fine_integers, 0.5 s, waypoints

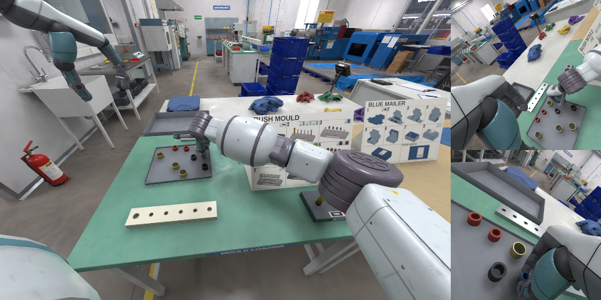R 696 381 877, 0 0 -100, 89 46 0, 5, tips 22 39 152, 24 75 155, 8 54 93. L 448 488 1254, 0 -1 -100, -100 0 0, 75, tips 22 -10 153, 30 -106 155, 6 -105 154. Base. Head 26 39. Camera 221 37 1374, 70 33 -64, 43 -90 0
69565,38132,87712,16350,26803,21,479,2150,3948,15250,2369,7538,15473,845,5396,9259,44817,48784,125381,22208,-22194,101,7507,2155,-1017,15321,2970,-10585,15489,595,-10542,15446,0,0,0,4470,6893

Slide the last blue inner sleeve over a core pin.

69578,38165,87705,16351,26798,38,0,2251,5142,14963,2590,6419,15151,849,5323,8561,44831,48787,125378,22207,-22194,101,7530,2169,-1002,15319,2966,-10609,15489,591,-10477,15445,1,-5,0,4470,6893
